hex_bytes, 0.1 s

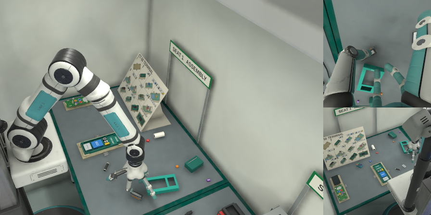R -41 1114 794, -1 100 1, 37 0 93, 46, tips 0 -36 147, 112 -37 129, 17 23 147, -17 23 147, -113 -36 129. Base. Camera 1182, 5 64 77, 100 -7 0

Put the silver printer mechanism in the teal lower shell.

7BB7D08167FC80B842CA08008267E88008008007E07CA7E38207CA7E3800800800800800800
